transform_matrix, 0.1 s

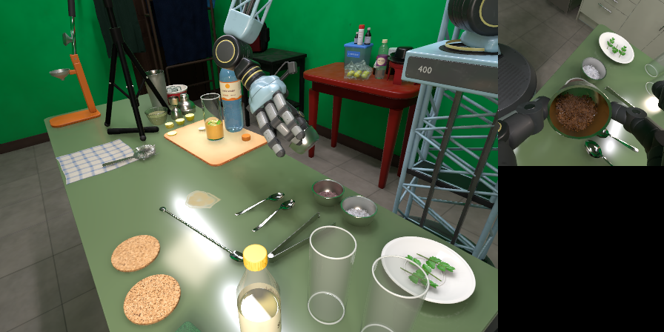R 537 -138 150, -16 76 -63, 85 43 30, 65, tips 0 -47 175, 30 94 176, 0 41 174, -30 95 176. Camera 1013 353 475, -47 -72 -51, -82 57 -7
matrix: -0.498 0.851 -0.165 0.537 0.485 0.431 0.761 -0.138 0.719 0.299 -0.628 0.150; gripper: 0.065; thumb: 0.000 -0.047 0.175; index: 0.030 0.094 0.176; middle: 0.000 0.041 0.174; ring: -0.030 0.095 0.176

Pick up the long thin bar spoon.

matrix: -0.639 0.746 -0.190 0.534 0.564 0.622 0.543 -0.172 0.523 0.239 -0.818 0.115; gripper: 0.050; thumb: 0.000 -0.034 0.174; middle: 0.000 0.024 0.170; ring: -0.030 0.094 0.176
